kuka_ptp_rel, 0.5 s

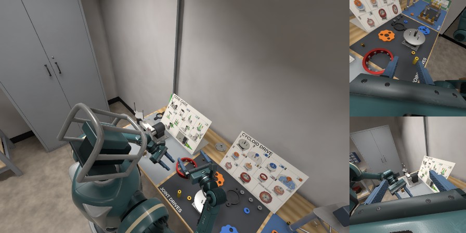R joints 23 26 10 134 -84 76 -18, 377 -121 398, 32 95 -7, 95 -32 -2, 110. L joints 34 41 -49 134 -124 59 1, 364 6 192, 29 -76 -59, -94 -35 -1, 49. Torso joints 484. Base. Camera -25 -404 1088, 52 53 -67, 74 -67 5

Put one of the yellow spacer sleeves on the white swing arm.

R: PTP_REL {A1 0.03, A2 -0.01, A3 -0.06, A4 0.05, A5 -0.06, A6 -0.02, A7 0.06}
L: PTP_REL {A1 -4.72, A2 -9.99, A3 -10.24, A4 -8.87, A5 -10.60, A6 -3.27, A7 -4.49}
